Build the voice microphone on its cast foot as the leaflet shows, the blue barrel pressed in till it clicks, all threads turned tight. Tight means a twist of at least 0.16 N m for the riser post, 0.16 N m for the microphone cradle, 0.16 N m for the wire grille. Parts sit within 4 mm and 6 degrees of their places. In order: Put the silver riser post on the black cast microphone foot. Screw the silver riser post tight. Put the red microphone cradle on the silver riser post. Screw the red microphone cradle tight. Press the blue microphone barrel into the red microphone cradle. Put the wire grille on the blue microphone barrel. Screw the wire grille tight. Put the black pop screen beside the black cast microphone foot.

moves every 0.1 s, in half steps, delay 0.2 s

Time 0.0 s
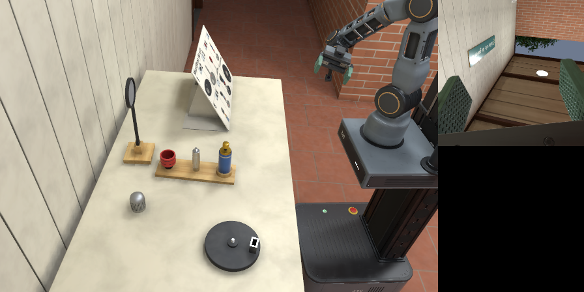C542 R600655516470516406594522473094e654592512

hold
R500494500
R500480500e501482498
R500464500e500464500
R500458500e499456502
R500462500e498458504
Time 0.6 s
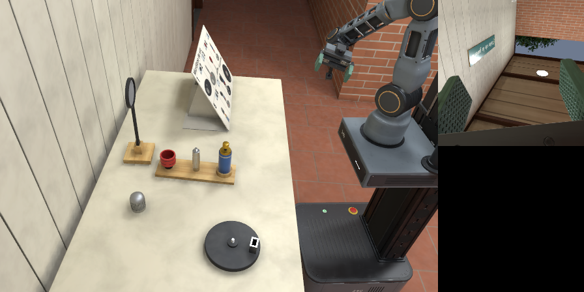C542 R600651516469516406594522473094e654590511

R500474500e498470504
hold
hold
hold
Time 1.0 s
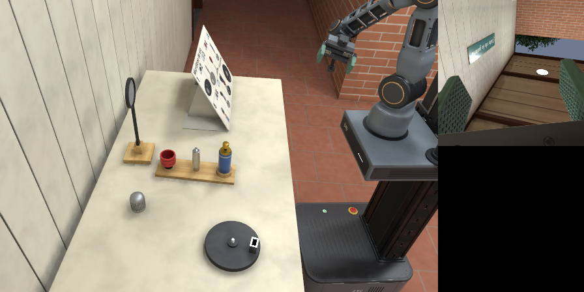C542 R600645516470516406594522473094e654582512

hold
hold
B503500506
B508500517
B515500532
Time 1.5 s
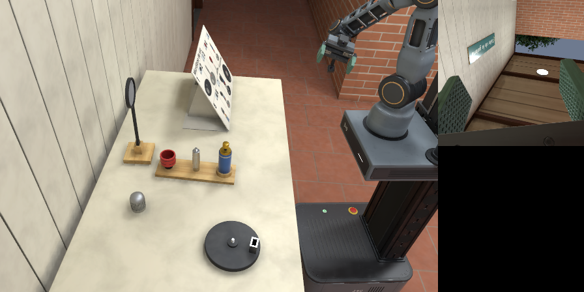C542 R600645516469516406594522473094e654582512

B522501546
B527501557
B531502565
R499500497 B534502570
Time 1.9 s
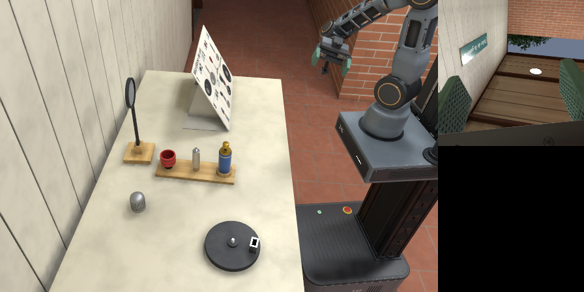C542 R594645510478516404596522481094e647582509

B536502573
B536502573
B534502571
B531502565
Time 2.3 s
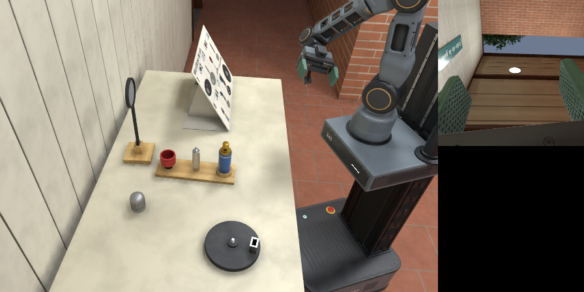C542 R580645491498516401597522501094e633582502

B527502555
B522501544
R501500502 B516501531
B509501517
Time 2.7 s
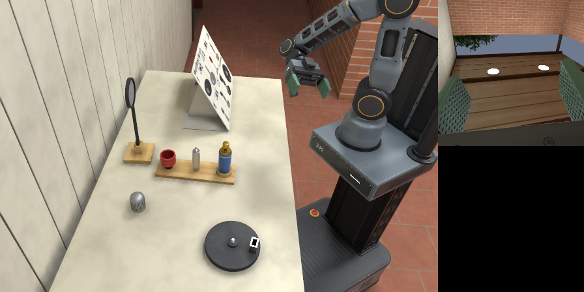C542 R572645471518516403595522521094e621582492

B505501502
B510500485
R498500501 B521500467
B532499452
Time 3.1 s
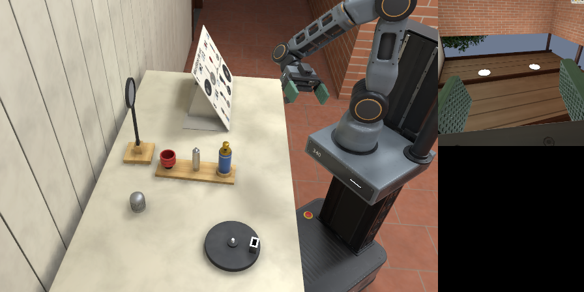C542 R569645464524516404594522527094e617582489

R496500501 B540498440
B545498433
B547497432
B546497433
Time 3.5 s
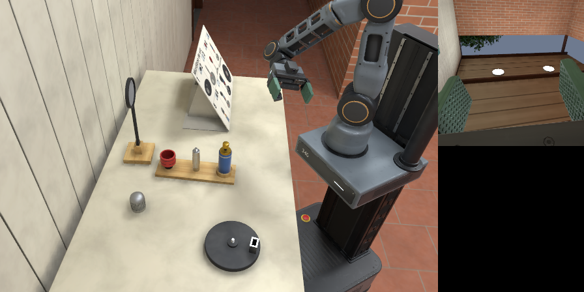C542 R555645467511516402596522514094e606582485

B540498441
B532499455
B522499470
B510500485
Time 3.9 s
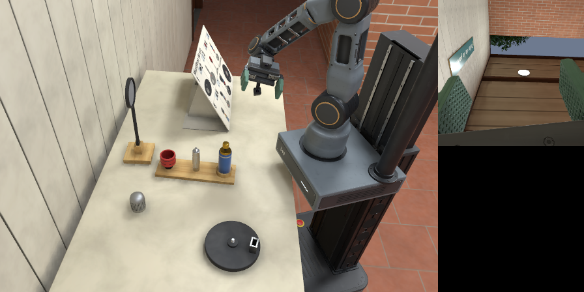C542 R534645474492516402597522495094e587582481

R503500500
hold
hold
hold
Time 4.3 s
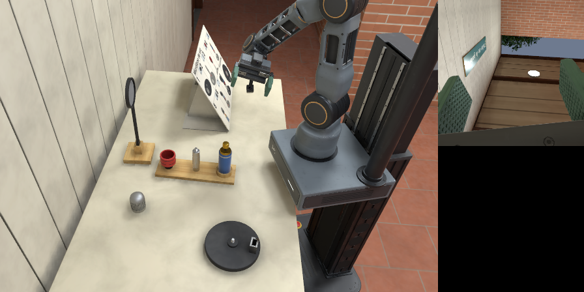C542 R528645477486516402597522490094e582582481

hold
hold
hold
R499508502505498504500
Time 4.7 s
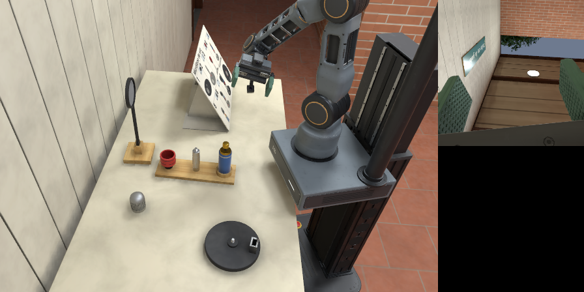C542 R529645477486516402597522490094e582582481

R498516503511494508500
R493528502518490513500
R492536504522488517500
R492540504526484519500
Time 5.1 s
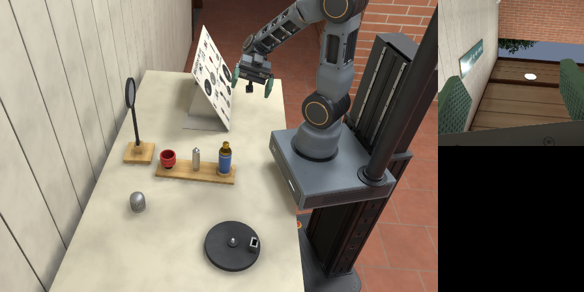C542 R528646477488519403596525493094e581582482

R490538503526484522500
R490536500524482521500
R492534501524480521500
R492532501523480522500
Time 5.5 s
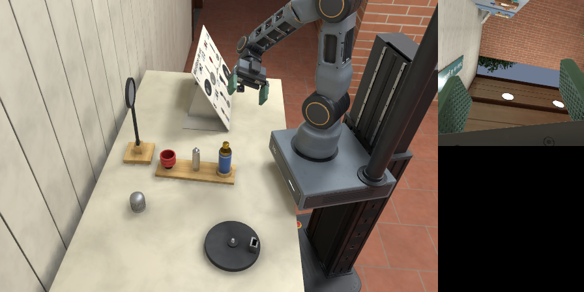C542 R526655477494535406592539509094e579582483

R490530500522480521500
R488530499522478521500
R490528497519478522500
R490528497517476520500
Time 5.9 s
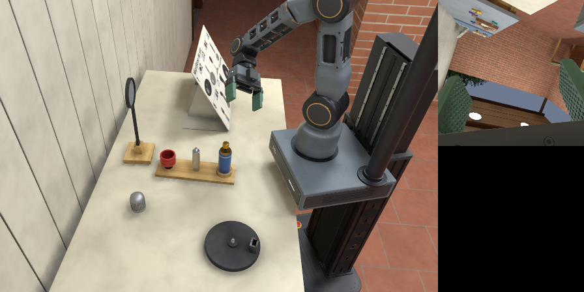C542 R524662478501550414581550530094e577582483

R490526497518474519500
R490526497518474519500
R491526498518474519500
R491526498517472518500
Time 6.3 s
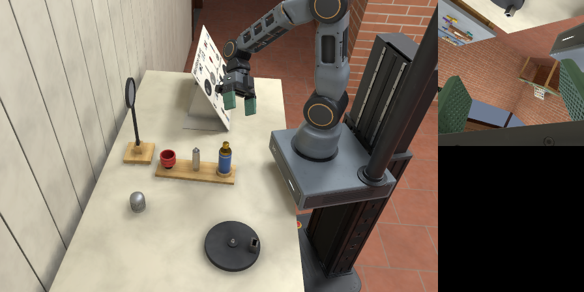C542 R522668477508563422566555551094e574583483

R490526497515472516500
R488526499515470516500
R488524499515470514466
R488524499515470514500
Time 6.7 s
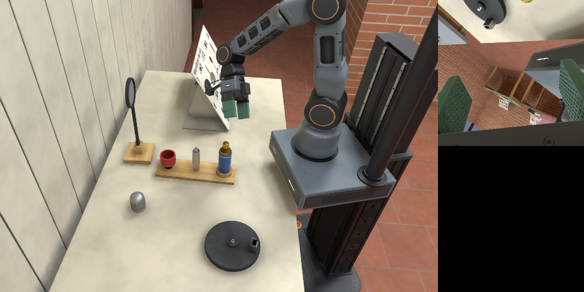C542 R520674476514573433545555570094e572583483

R487524500514470515500
R486522502512470517500
R483522502511468516500
R482520504511468516500
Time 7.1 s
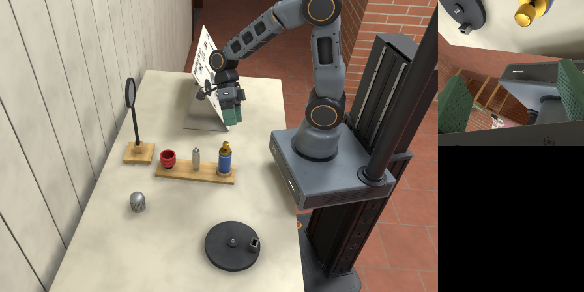C542 R517679476520582446521550584086e568584482

R481518506511468516500
R481518506511470516500
R478518506511470516500
R478516506511468516500
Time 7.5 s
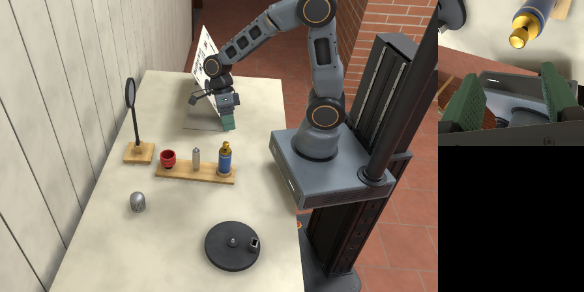C542 R513684477521588458494544590060e565585482

R477514508510468517500
R476514509510470517500
R474512511510470517500
R474512511511468518500
